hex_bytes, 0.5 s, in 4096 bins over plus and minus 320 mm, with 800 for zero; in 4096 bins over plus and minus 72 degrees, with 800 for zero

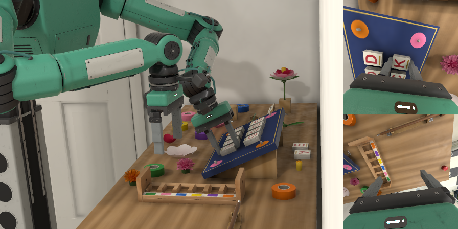R -36 381 1241, -1 100 0, -34 -1 -94, 110. L 121 508 1555, 39 91 -9, -89 40 22, 45. Base. Camera 578, -2 25 97, 100 8 0

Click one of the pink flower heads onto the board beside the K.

8008008008008008000007FF7FE7DC8008008007A8800800800
